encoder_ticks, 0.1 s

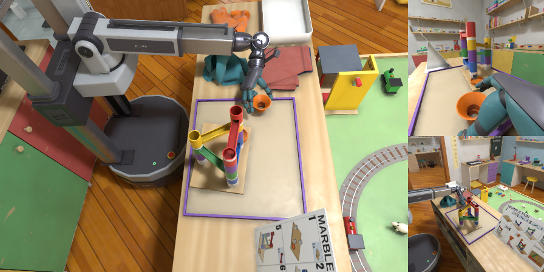R joints 3 82 171 -60 -94 151, 689 -227 813, 35 -60 -72, -76 -63 16, 93, tips 15 -8 122, 24 101 120, 6 103 123, -9 32 79, -18 32 70. Torso joints 515. Base. Camera 607 -832 1662, -13 48 -87, 99 3 -14
2078,2986,171,1363,978,3769,93,15,-8,122,24,101,120,6,103,123,-9,32,79,-18,32,70,515,0,0,2048

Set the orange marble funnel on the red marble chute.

2078,2986,171,1364,978,3768,85,15,-1,122,24,95,122,6,97,123,-9,32,78,-17,32,71,515,0,0,2048
